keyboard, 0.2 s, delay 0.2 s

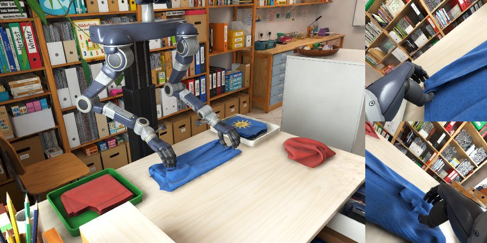R -91 675 1122, 28 90 -33, 60 -43 -68, 41, tips 15 19 124, 21 75 126, 4 74 125, -13 75 121, -27 77 109. L 213 687 1288, 28 90 -33, -59 43 68, 40, tips 15 -19 124, 21 -74 126, 4 -74 125, -12 -75 122, -27 -76 109. Base. Camera 717, -2 38 92, 100 5 0

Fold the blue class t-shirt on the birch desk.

R> a3 f1 w3 i3 j3 x1 L> a3 f1 w3 i4 j3
